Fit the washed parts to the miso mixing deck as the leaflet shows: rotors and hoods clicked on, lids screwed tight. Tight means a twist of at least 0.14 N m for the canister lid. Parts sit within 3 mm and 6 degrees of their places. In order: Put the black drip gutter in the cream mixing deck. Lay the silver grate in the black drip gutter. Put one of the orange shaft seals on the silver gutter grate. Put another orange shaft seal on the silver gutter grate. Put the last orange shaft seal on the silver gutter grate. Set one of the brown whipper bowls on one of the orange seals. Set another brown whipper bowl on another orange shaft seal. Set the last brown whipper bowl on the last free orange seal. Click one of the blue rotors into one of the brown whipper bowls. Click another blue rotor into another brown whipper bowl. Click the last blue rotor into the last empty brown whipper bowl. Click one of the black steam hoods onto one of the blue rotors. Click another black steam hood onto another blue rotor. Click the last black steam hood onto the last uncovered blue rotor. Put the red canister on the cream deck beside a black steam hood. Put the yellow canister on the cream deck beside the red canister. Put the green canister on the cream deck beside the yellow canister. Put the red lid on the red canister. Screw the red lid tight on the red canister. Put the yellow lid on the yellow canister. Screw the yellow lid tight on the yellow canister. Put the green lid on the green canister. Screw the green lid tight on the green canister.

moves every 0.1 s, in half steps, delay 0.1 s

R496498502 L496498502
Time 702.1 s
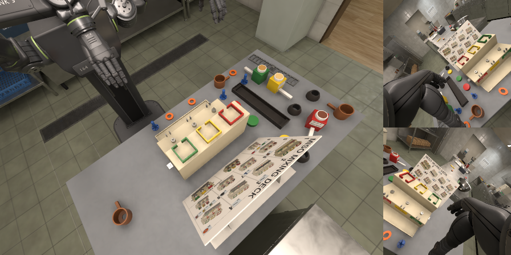C562 R433591354500600500557500418081t513490603i518589604m503589605r489590602l476588586e348546344 L503596422500600500443500582081t513510603i518411604m503410605r489410602l476412586e465580506

hold
Li501500500r500509501l500502501
Lm501500500r500536496l502520506
R497500499 L497498499i502500500m502500500r502554473l505545497
Lr502546457l506552474
Lr502522461l504535460
Lr501504479
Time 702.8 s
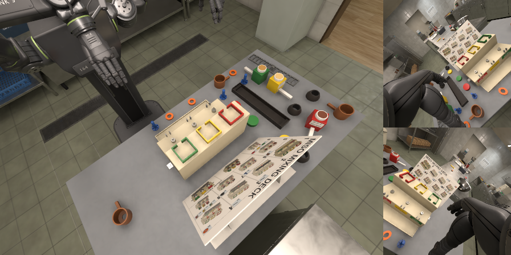C562 R433591354500600500557500418081t513490603i518589604m503589605r489590602l476588586e348546344 L503596422500600500443500582081t513510603i519411604m505410605r491463579l480455584e465580506

Ll500501486
Lr500500498l501500498
Lr500499497l500499498
Ri501500500r500491501l500498501 Lr500500498l501500499
Rm501500500r500464495l502480506 Lr500500498l500500499
Ri502500500m502500500r502446473l505455497 Lr500500499l500500499
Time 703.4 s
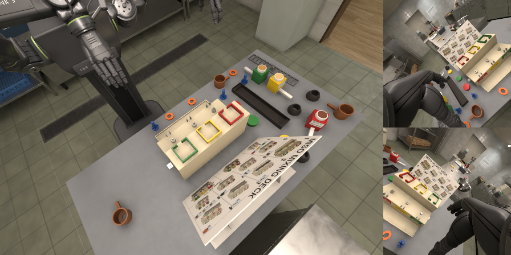C562 R433591354500600500557500418081t513490603i518589604m503589605r489588602l476587586e348546344 L504596422500600500443500582081t513511603i520411604m505410605r492466557l482467551e465580506

Rr502455456l506448474
Rl504465460
Rr501496480
Rl500499487
Rr500500498l501500498 Li500501500
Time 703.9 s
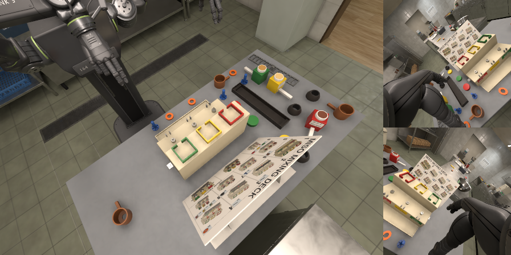C562 R433591354500600500557500418081t513489603i520589604m505589605r491533560l482532555e348546344 L504596422500600500443500582081t513511603i520411604m505410605r492466556l482467550e465580506

Rr500501496l500501498 L494510496500506500500t500494501i500509501m500506500e496496502
Rr500500498l501500498 L488528490498514501500t500489501i500514501m500512500e490494507
Rr500500498 L480562479495528503500t500489501i500514501m500512500e493506508
Rr500500499l500500499 L470600466491546504500t500488500i500512500m500512500e504528507
L464630455490558507500t500488500i500511500m500512500e518542500
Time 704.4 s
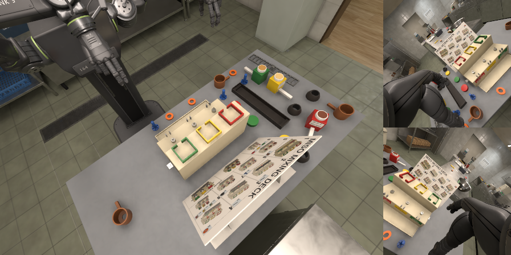C562 R433591354500600500557500418081t513489603i520589604m505589605r492533557l483532551e348546344 L502600421499600499449500586066t513501604i520424605m505421605r492466556l482467550e464579507

L461644448490566507500t500487500i500511500m500512500
L463630453493560508500t500487500i500512500m500512500
L469600464494546505500t500489500i500505500m500512500
L478562478496530504500t500491500i500506500m500505500
Lt500497500m500505500
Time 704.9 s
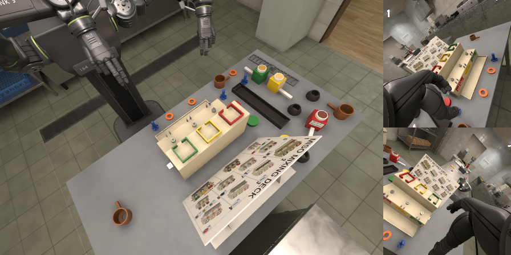C562 R433591354500600500557500418081t513489603i520589604m505589605r492534556l482533550e348546344 L496626411493600495487504599032t513484605i520440606m505438605r492466556l482467550e469588505

Lt500497500
Lt500496499i500503499m500504499r500500499
L498500501t501489497i499506498m500507498r500500498l500500498
Lt500499500i501500500m500501500r500500499l501500500
R496498502 L498498501i500498501m500499501r500500501
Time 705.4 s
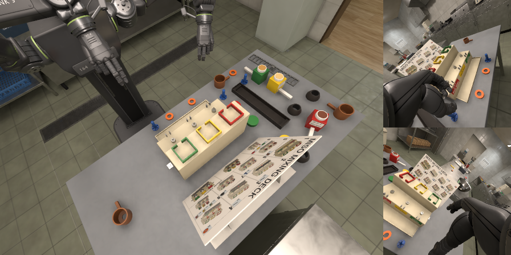C562 R433591354500600500557500418081t513489603i520589604m505589605r492534556l482533550e348546344 L494630410491599495494505600018t513476604i520445605m505445605r492466555l482467550e471589504

R496488502e501492502 L498488501r500500501l500500501e502492499
R496474502e500476500 L496472500e502476499
R496454500e500460500 L496454500m500499500e502460499
R496440500e501448502 L496438500e502450499
R496434500e501444502 L498432501e502448499
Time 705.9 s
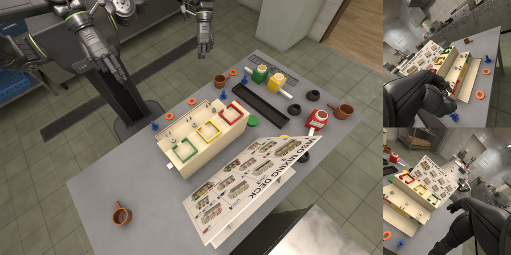C562 R433588354500600500557500418081t513489603i520589604m505589605r492534556l482533550e348543344 L494627410491599495494505600021t513477604i520443606m505444605r492466556l482467550e471586504

R498436501e501444502 L498434501e502446499
R498442501e503446501 L498442501e502446499
R498446501e502448499 L497448499e502446499
R496446500e502448499 L497446499e502448499
R496448500e502448499 L496448500e502448499
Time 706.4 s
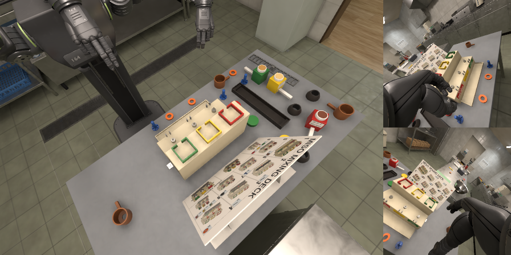C562 R433575354500600500557500418081t513489603i520589604m505589605r492534556l482533550e348531345 L494614410491599495494505600022t513478604i520443606m505443605r492466556l482467550e471575504

R496458500e502448499 L496456502e500448500
R496474502e504464498 L496472502e500462500
hold
hold
hold
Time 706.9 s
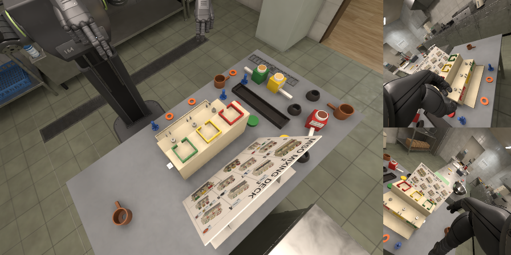C562 R433568354500600500557500418081t513489603i520589604m505589605r492534556l482533550e348522344 L494607410491599495494505600022t513478604i520443606m505443605r492466556l482467550e471566504

hold
hold
B501501500
B506507501
B514515502
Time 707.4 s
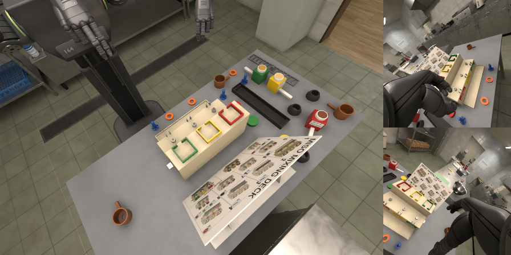C562 R433567354500600500557500418081t513489603i520589604m505589605r492534556l482533550e348522344 L495606410491599495494505600022t513478604i520443606m505443605r492466556l482467550e471565504

B521522504
B528529505
B534536506
B539542506
R500498500 B542546507
